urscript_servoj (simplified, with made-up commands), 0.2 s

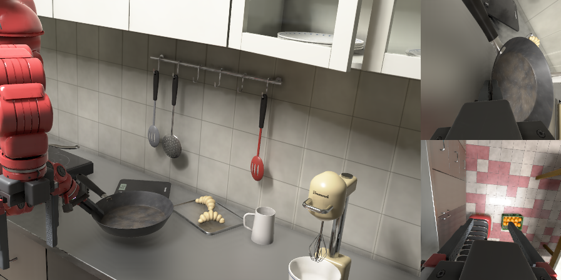R joints -47 37 29 5 -21 -40 -19, 655 -168 414, 0 0 -100, 0 -100 0, 80. L joints 114 -14 -8 37 23 -26 9, 136 454 58, 22 64 -73, 63 48 61, 6. Torso joints 885. Camera 1282 -584 862, -53 78 -32, 81 58 7
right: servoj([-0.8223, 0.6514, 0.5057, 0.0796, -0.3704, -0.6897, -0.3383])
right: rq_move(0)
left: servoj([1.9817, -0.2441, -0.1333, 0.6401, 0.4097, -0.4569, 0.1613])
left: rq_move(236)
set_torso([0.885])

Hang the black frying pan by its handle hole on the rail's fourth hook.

right: servoj([-0.8231, 0.6512, 0.5069, 0.0797, -0.3701, -0.6895, -0.3397])
left: servoj([2.0431, -0.2486, -0.1431, 0.6397, 0.4693, -0.4645, 0.0940])
left: rq_move(255)
